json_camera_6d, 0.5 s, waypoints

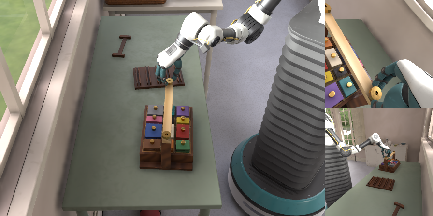R 25 -104 1319, 0 72 70, -90 30 -32, 24, tips 11 25 124, 25 63 125, 8 65 126, -10 41 57, -22 42 52. Base. Camera 1030, 0 -71 -70
{"arm": {"position": [0.025, -0.104, 1.319], "rotation": [0.438, 0.629, -0.643, -0.899, 0.302, -0.317], "gripper": 0.024, "thumb": [0.011, 0.025, 0.124], "index": [0.025, 0.063, 0.125], "middle": [0.008, 0.065, 0.126], "ring": [-0.010, 0.041, 0.057], "little": [-0.022, 0.042, 0.052]}, "base": [0.000, 0.000, 0.000]}

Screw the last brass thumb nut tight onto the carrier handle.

{"arm": {"position": [0.025, -0.105, 1.320], "rotation": [0.590, 0.566, -0.576, -0.807, 0.411, -0.423], "gripper": 0.026, "thumb": [0.015, 0.025, 0.124], "index": [0.023, 0.068, 0.126], "middle": [0.006, 0.062, 0.126], "ring": [-0.010, 0.041, 0.066], "little": [-0.021, 0.039, 0.060]}, "base": [0.000, 0.000, 0.000]}
